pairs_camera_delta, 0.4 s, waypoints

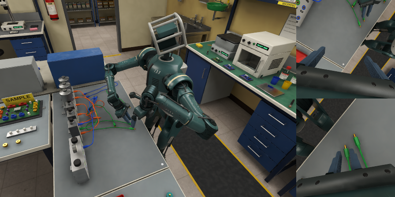R -138 157 1234, 46 77 45, -26 60 -76, 23. L -35 111 898, -21 63 75, 71 -43 56, 110. Base. Camera 940, 3 -78 -62

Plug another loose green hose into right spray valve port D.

R: position x=-1 y=+23 z=+19 rotation rx=-0.1 ry=-0.3 rz=-0.2 | L: position x=+0 y=-1 z=+1 rotation rx=-0.3 ry=-0.5 rz=+0.5 | base forward=+0 left=+0 turn_left=+0.0
